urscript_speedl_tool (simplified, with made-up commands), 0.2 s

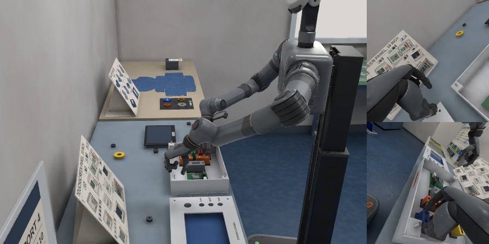R 120 883 1634, 1 100 0, -23 0 -97, 12, tips 15 27 123, 25 66 125, 6 45 63, -14 42 56. L -24 777 1274, 1 100 0, 99 -1 -14, 21, tips 16 -20 123, 26 -72 125, 6 -44 74, -13 -40 66. Base. Camera 928, 0 41 91, 100 -1 0

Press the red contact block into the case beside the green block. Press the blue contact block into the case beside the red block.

right: speedl(in_tool([0.000, -0.002, 0.011, 0.00, 0.00, 0.00]), a=5)
right: rq_move(254)
right: set_thumb([-0.015, -0.101, 0.025])
right: set_index([0.005, 0.106, 0.035])
right: set_middle([0.000, 0.000, 0.000])
right: set_ring([0.000, 0.000, 0.000])
left: speedl(in_tool([0.000, 0.000, 0.000, 0.00, 0.00, 0.00]), a=5)
left: rq_move(199)
left: set_thumb([0.000, 0.000, 0.000])
left: set_index([0.000, 0.000, 0.000])
left: set_middle([0.000, 0.000, 0.000])
left: set_ring([0.000, 0.000, 0.000])
set_base([0.000, 0.000, 0.00])
